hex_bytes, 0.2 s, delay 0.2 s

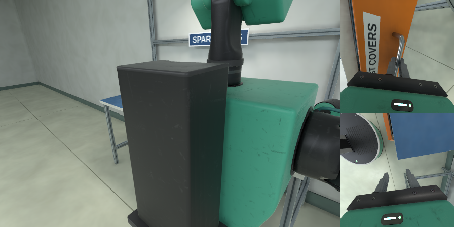R 534 455 601, -1 100 -1, 69 1 72, 50. L 240 649 811, 56 58 59, -40 82 -42, 12. Base. Camera 1332, -2 36 93, 100 5 0

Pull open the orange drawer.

8008008008008008008C37FF8287C7800800800FFF800800800
